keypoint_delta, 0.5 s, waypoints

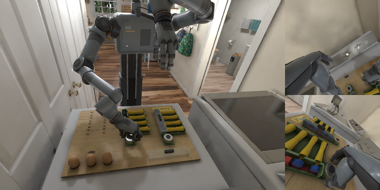R -35 578 489, -1 100 2, 100 1 -8, 54, tips 17 11 124, 27 82 125, 6 82 125, -13 41 64. L 78 188 528, -1 100 -1, -26 1 97, 96, tips 17 12 122, 29 -105 124, 6 -105 125, -13 -40 67. Base. Camera 1546, 3 55 83, 100 -5 0

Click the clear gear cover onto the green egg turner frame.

R475451491471488478455502449t500501500i500500500m500500500r500499503 L558542497404470446398485524t500479502i498524501m500524500r500500500 B500500500
